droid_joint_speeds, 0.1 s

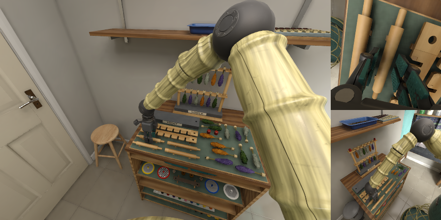R joints 127 -14 40 96 -38 -41 160, 637 225 33, 0 0 -100, 100 -6 0, 36. Torso joints 643. Camera 135 19 646, 78 17 -60, 21 -98 0

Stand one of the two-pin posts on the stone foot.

[-0.02, 0.00, -0.02, -0.01, 0.00, 0.02, -0.01, 0.68, 0.000]
